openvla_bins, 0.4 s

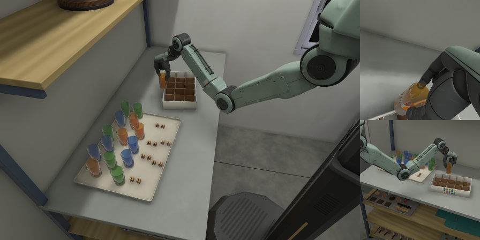R -96 -246 1214, -2 72 70, -69 -52 51, 26, tips 19 25 148, 20 85 150, 8 54 76, -13 51 68. Base. Camera 817, 1 -72 -69

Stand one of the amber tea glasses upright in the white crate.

147 76 182 128 128 128 23 128 128 128 128 128 128 128 128 128 128 128 128 128 128 128
